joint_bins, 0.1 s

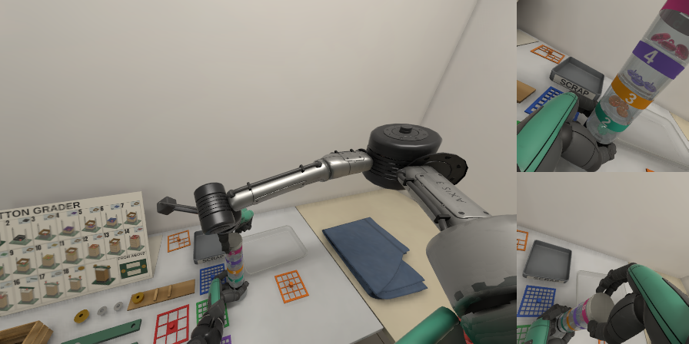R joints 104 37 -104 124 61 -97 119, 418 -96 240, 0 1 -100, 85 -53 -1, 41, tips 15 17 124, 24 71 125, 7 75 125, -10 43 56, -22 42 50. L joints 16 22 -66 95 -46 -32 151, 416 -115 45, 30 -86 -40, -94 -33 0, 25, tips 15 -24 123, 24 -62 124, 6 -66 124, -11 -44 56, -22 -42 51. Torso joints 333. Base. Camera 104 -35 617, 80 -35 -48, -39 -92 2

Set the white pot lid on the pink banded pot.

138 118 121 118 149 124 153 71 128 128 128 128 128 128 128 128 128 128 128 128 128 128 128 129 129 128 131 130 126 126 26 128 128 128 128 128 128 128 128 128 128 128 128 128 128 128 126 128 128 128
